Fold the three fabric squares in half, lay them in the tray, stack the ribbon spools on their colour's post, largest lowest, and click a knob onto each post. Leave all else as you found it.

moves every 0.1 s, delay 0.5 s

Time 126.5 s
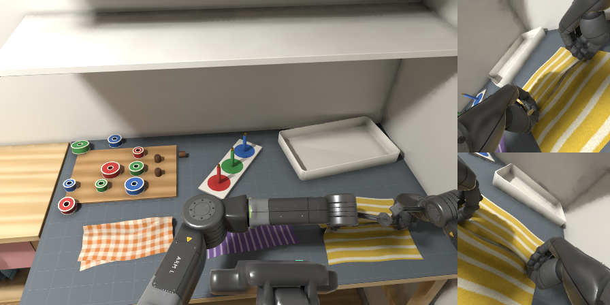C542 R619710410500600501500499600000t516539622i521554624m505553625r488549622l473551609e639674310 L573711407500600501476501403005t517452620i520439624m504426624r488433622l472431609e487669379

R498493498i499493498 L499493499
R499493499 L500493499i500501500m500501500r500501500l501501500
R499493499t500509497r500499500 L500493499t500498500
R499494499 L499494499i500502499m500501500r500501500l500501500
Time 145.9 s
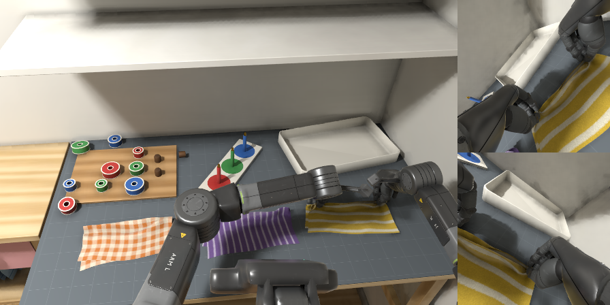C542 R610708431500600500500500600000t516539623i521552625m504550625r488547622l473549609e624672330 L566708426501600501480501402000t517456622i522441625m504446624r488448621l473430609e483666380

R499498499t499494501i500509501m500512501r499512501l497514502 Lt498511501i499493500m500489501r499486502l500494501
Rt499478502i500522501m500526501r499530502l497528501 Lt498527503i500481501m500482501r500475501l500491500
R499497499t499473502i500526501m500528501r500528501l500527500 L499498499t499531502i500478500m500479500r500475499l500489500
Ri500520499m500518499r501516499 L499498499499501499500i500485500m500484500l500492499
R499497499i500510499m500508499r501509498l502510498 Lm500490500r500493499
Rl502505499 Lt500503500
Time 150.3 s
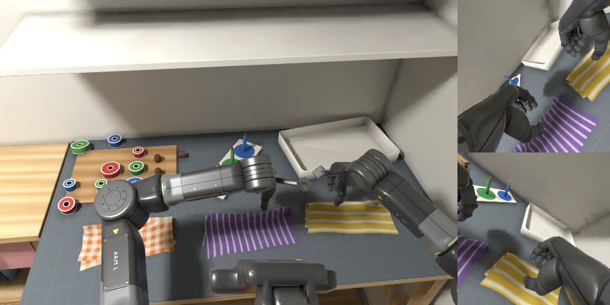C542 R568690419500600500499500600035t515522624i521572625m504572625r487573622l472575610e617661334 L521691414500600500477500403035t515478624i521428625m504428626r487427622l472425609e439660380

R461515503 L460515502
R466513502 L466514502
R475510502 L474510501
R485506500 L486505500
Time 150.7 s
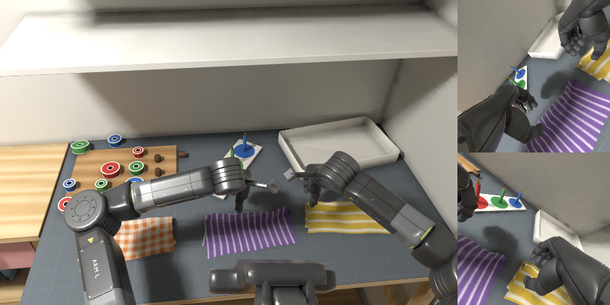C542 R552693419500600500499500600035t515521624i521572625m504572625r487573622l472575610e608661340 L505694414500600500477500403036t515479624i521428625m504428626r487427622l472425609e424663375

hold
R499500499 L499500499
hold
hold
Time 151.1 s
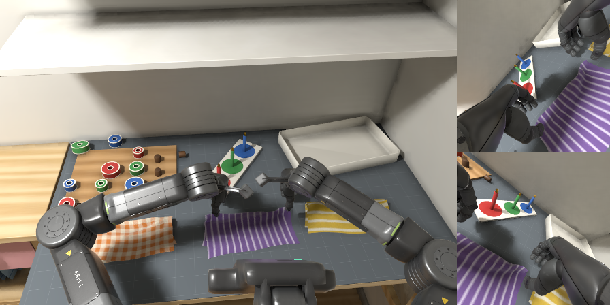C542 R539699421501600500499500600035t515521624i521572625m504572625r487573622l472575610e599662345 L492699415500600500477500403036t515479624i521428625m504428626r487427622l472425609e412668369

hold
hold
L502498499
R502499498 L503498499
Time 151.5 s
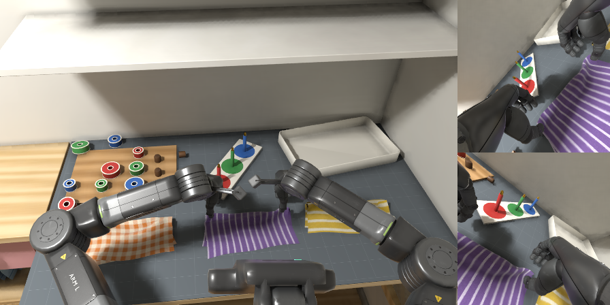C542 R537700421500600500499500600035t515521624i521572625m504572625r487573622l472575610e598663346 L490700416500600500477500403036t515479624i521428625m504428626r487427622l472425609e411668368

hold
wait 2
R501502499 L500502499
R501506499 L500506499
R501511499 L500512499
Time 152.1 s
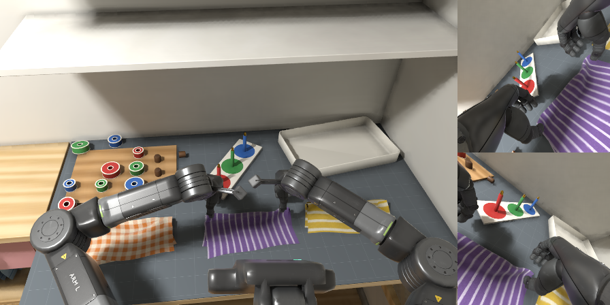C542 R537700421500600500499500600035t515521624i521572625m504572625r487573622l472575610e598663345 L491700416500600500477499403036t515479624i521428625m504428626r487427622l472425609e411668368

R500514498 L501515500
R500517498500499501500 L501517500
R501517498 L500516499501501500500e497505498
R501514498 L500513499
R501508498 L500508499
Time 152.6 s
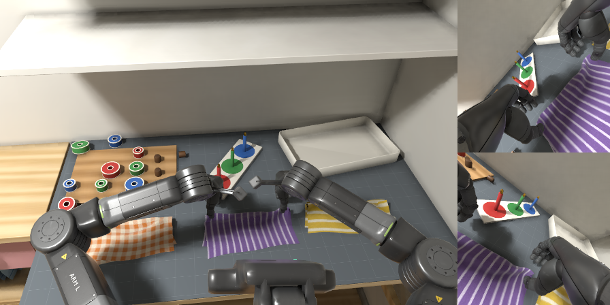C542 R538701421500600500499500600035t515521624i521572625m504572625r487573622l472575610e599664345 L491701416500600499477499403036t515479624i521428625m504428626r487427622l472425609e411669368

L500504499
R501501499
hold
L501499499
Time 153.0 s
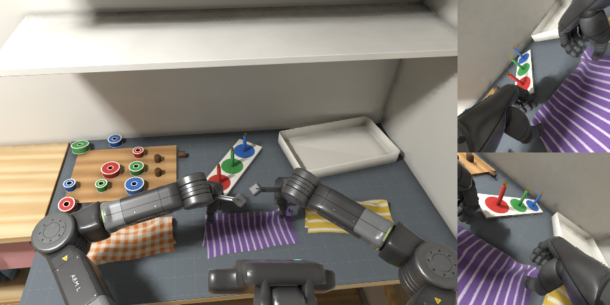C542 R538708421500600500499500600035t515521624i521572625m504572625r487573622l472575610e600667345 L491708416500600500477500403036t515479624i521428625m504428626r487427622l472425609e410671367

hold
hold
L500500499
L500501499
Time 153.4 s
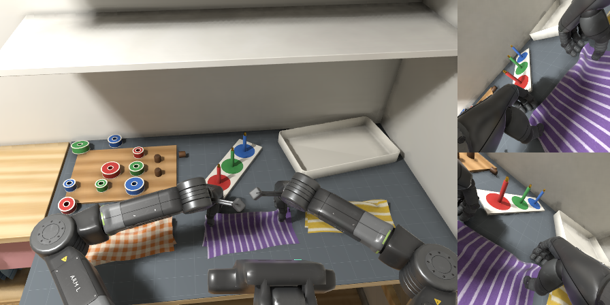C542 R537710420500600500499500600035t515521624i521572625m504572625r487573622l472575610e600668345 L491710416500600500476500403036t515479624i521428625m504428626r487427622l472425609e410672367

L500502499
L501503499
hold
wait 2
Lt500496500i500504500m500506499r500505500l500506500
